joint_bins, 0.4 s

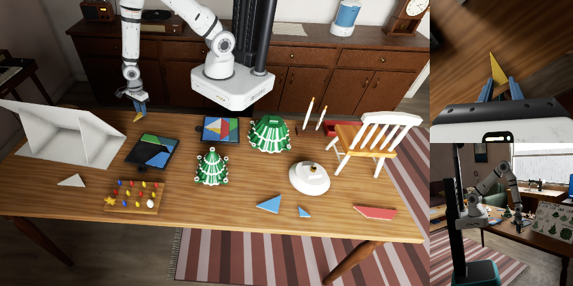R joints 27 41 126 0 13 -34, 427 -184 32, 0 0 -100, 12 -99 0, 33. Torso joints 506. Base. Camera 890 721 774, -53 -47 -71, -68 74 2

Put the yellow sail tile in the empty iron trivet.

104 106 131 127 146 155 54 128 128 128 128
